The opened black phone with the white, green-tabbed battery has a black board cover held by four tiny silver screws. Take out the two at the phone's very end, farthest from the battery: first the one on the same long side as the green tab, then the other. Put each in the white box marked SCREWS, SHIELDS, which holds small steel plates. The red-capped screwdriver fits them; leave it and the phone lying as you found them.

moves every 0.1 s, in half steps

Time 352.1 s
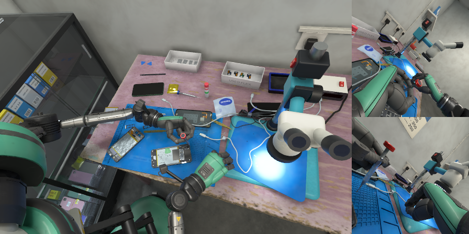C557 R516660303549579537555439556000t514540624i521548625m504550625r488551622l472553609e480638185 L488649315540513409409498459000t517463606i519446608m506454562r490457556l478458551e369622324

L498500501501536502500
L500498500500536500500
L503498500500536500500
L502500499501536502500
L500500500501538502500
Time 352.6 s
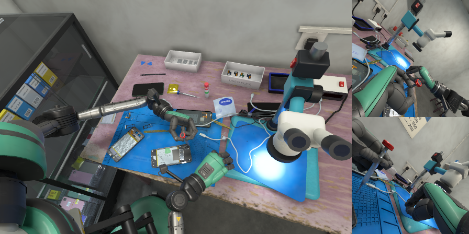C557 R516660303549579537555439556000t514540624i521548625m504550625r488551622l472553609e480638185 L487649315511513401401498489000t517463606i519446608m506454562r490457556l478458551e383622330

L500498500500538500500
L502498499500536500500
L502500499503536500500
L500498500503536500500
L500498500500536500500
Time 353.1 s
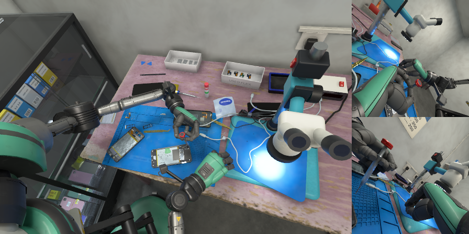C557 R516660303549579537555439556000t514540624i521549625m504550625r488551622l472553609e480638185 L485649315473513405404498527000t517463606i519446608m506454562r490457556l478458551e402621332

L500500497500536500500e577482502
L500502497500530500500
L500502500500520500500
L500506500501510502500
L500506500
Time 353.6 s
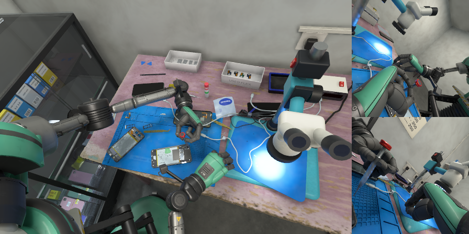C557 R516660303549579537555439556000t514540624i521549625m504550625r488551622l472553609e479638185 L485650315455513412411498545000t517463606i519446608m506454562r490457556l478458551e417618331

L499506498
L499504498
L500502500
Lt504484491
hold
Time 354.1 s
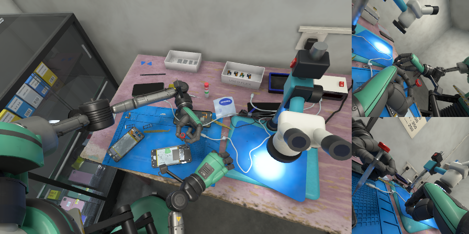C557 R516660303549579537555439556000t514540624i521549625m504550625r488551622l472553609e479638185 L485651315455513412411498545000t517463606i519446608m506454562r490457556l478458551e418618331

hold
Ri501502500
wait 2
L498500501
hold
L498502501
hold
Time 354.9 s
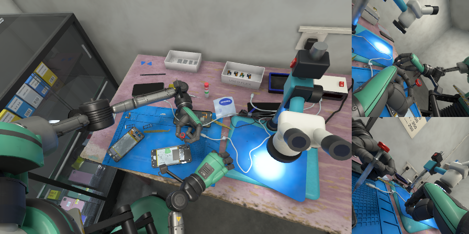C557 R516660303549579537555439556000t514540624i522548625m504550625r488551622l472553609e479638185 L485651315455513412411498545000t517463606i519446608m506454562r490457556l478458551e418618331

L500502500
L500504500
hold
L502504499
L507504495502500499500
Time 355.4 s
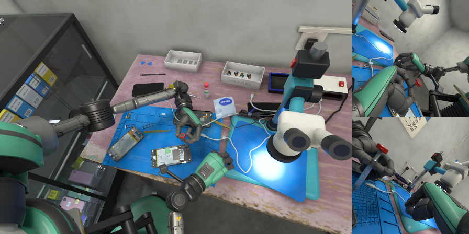C557 R516660303549579537555439556000t514540624i522548625m504550625r488551622l472553609e479638185 L485652315455513412411498545000t518463606i519446607m506454562r490457556l478458551e418618330

L507506493
L505506494502500499500
hold
hold
hold
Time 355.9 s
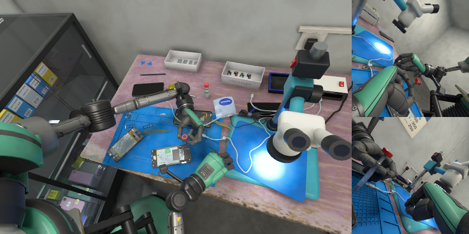C557 R516660303549579537555439556000t514540624i522548625m504550625r488551622l472553609e479638185 L486652314455514412411499545000t519463606i519446607m506454562r490457556l478458551e419618330

Ri500502500 L498506501501492502500
L498506501500484500500
L498506501498478501500
L498504501498472501500
L498504501500470500500
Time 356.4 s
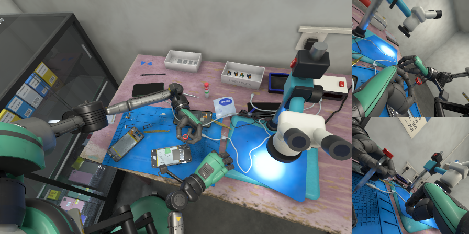C557 R516660303549579537555439556000t514539624i522548625m504550625r488551622l472553609e479638185 L487652314469514406405499531000t519463606i519446607m506454562r490457556l478458551e409621331

L497506500500470500500
L497504500498468501500
L497504502498468501500e435502502
L497504502498470501500
L498504501498470501500
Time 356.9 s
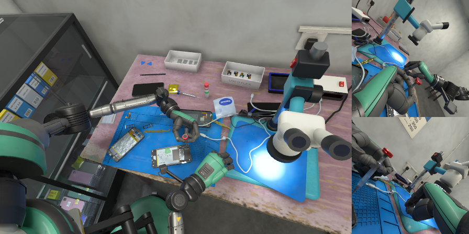C557 R516660303549579537555439556000t514539624i522548625m504550625r488551622l472553609e480638185 L487652314496514401400499504000t519463606i519446607m506454562r490457556l478458551e392622331

L497504500500470500500
L497506500500470500500
L497506500500468500500
L498504501497468500500
L498504501497470500500
